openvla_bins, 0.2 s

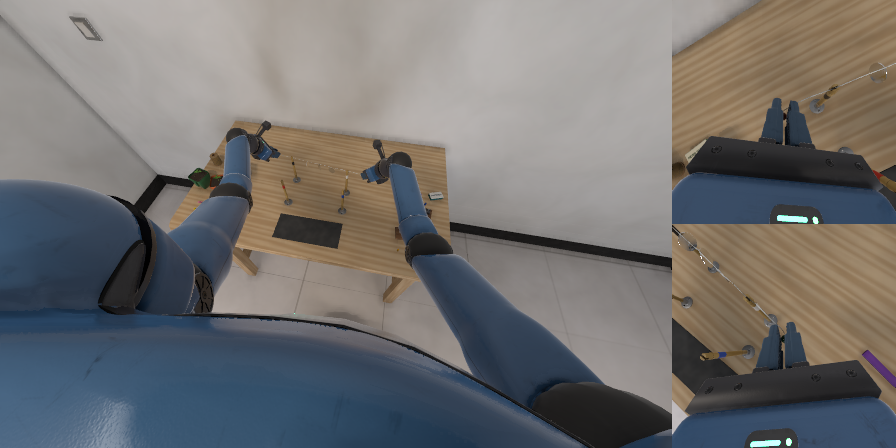R 121 -199 918, -34 -5 94, 83 -48 28, 10. L -262 -306 981, 32 -9 94, 65 74 -15, 10. Camera 1652, 0 -50 -87

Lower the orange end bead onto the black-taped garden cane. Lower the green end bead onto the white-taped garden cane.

128 128 128 128 128 128 0 128 128 128 128 128 128 0
